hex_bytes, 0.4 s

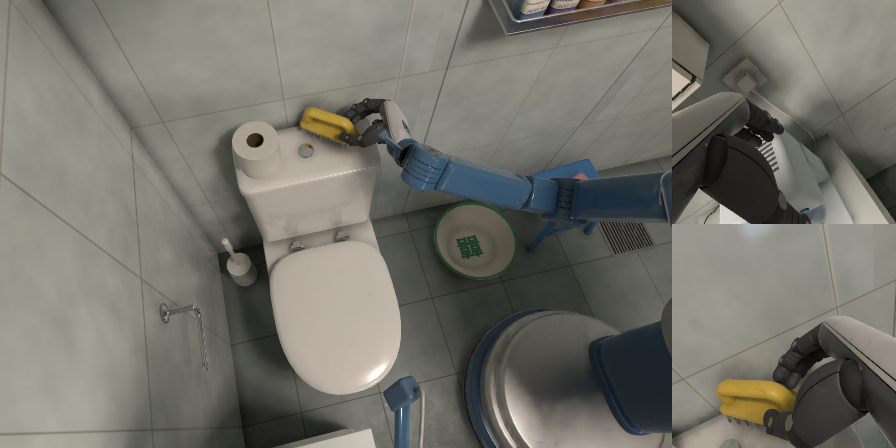R 33 985 691, -75 59 29, 36 0 93, 41, tips 22 36 176, 34 98 178, 9 98 178, -14 57 94, -30 55 85. L -41 598 -93, 0 100 0, 97 0 23, 136, tips 22 15 175, 30 -149 177, 6 -149 178, -18 -150 173, -40 -147 146. Camera 1849, 0 92 40, 100 0 0

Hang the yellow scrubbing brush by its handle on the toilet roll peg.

800801800800800800DE47F489D80080175C8018047457FE800800800800800800801800800800800800000800800800800800800800800800800800800800800800
